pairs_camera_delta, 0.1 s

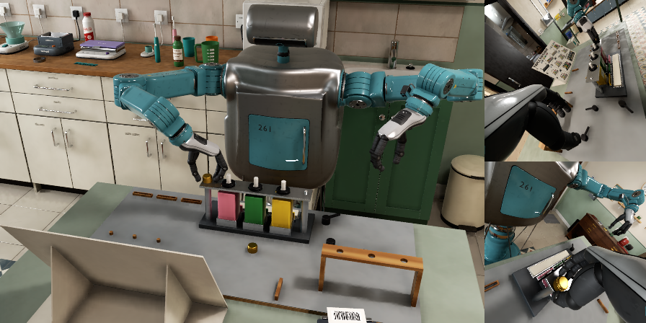R -96 41 1370, 1 88 48, 100 -6 8, 32, tips 15 24 124, 24 71 126, 6 71 125. L 360 1 1245, 0 89 46, 86 -24 45, 43, tips 15 -18 124, 24 -76 125, 6 -76 125. Base. Camera 834, 0 -89 -46

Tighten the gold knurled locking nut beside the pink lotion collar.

R: position x=+1 y=+1 z=-1 rotation rx=-0.6 ry=-24.4 rz=-12.6 grip=+1 thumb thumb_x=+0 thumb_y=+0 thumb_z=+0 index index_x=+0 index_y=+0 index_z=+0 middle middle_x=+0 middle_y=+0 middle_z=-1 | L: position x=+0 y=+0 z=+0 rotation rx=+0.0 ry=+0.0 rz=+0.1 grip=-1 thumb thumb_x=+0 thumb_y=+0 thumb_z=+0 index index_x=+0 index_y=+0 index_z=+0 middle middle_x=+0 middle_y=+0 middle_z=+0
